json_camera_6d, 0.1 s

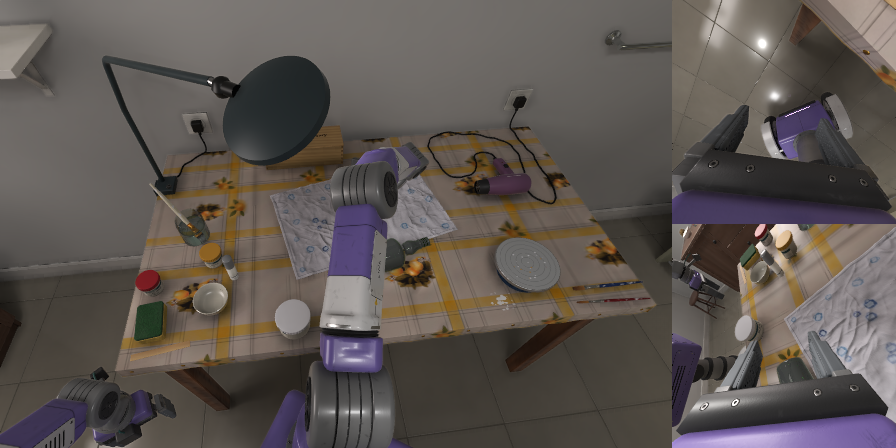R 22 -5 932, -69 65 32, -1 -45 89, 65. L -405 428 769, 1 61 79, 86 -41 30, 94. Camera 897, 0 -61 -79
{"right": {"position": [0.022, -0.005, 0.932], "rotation": [-0.723, -0.614, -0.317, -0.009, -0.451, 0.892], "gripper": 0.065}, "left": {"position": [-0.405, 0.428, 0.769], "rotation": [-0.509, -0.682, 0.526, 0.861, -0.409, 0.303], "gripper": 0.094}}

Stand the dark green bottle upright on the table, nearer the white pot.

{"right": {"position": [0.067, 0.000, 0.945], "rotation": [-0.864, -0.405, -0.300, -0.066, -0.499, 0.864], "gripper": 0.065}, "left": {"position": [-0.405, 0.428, 0.769], "rotation": [-0.509, -0.681, 0.526, 0.861, -0.409, 0.302], "gripper": 0.094}}
